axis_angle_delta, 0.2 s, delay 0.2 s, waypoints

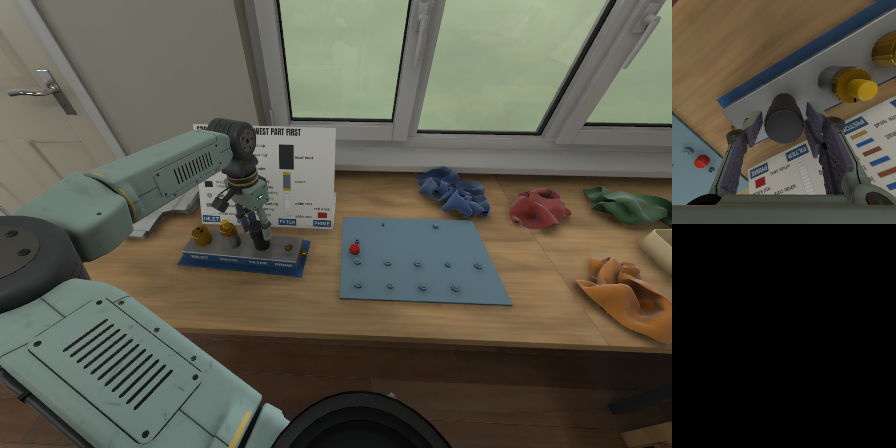R 665 322 840, 0 0 -100, 39 92 0, 55. Base. Camera 236 18 1320, 70 16 -69, 22 -98 0

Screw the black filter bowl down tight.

position: 0.0 0.0 0.0; rotation: -0.21 0.00 -0.98 0.2; gripper: 3.3
base: 0.0 -0.1 0.0
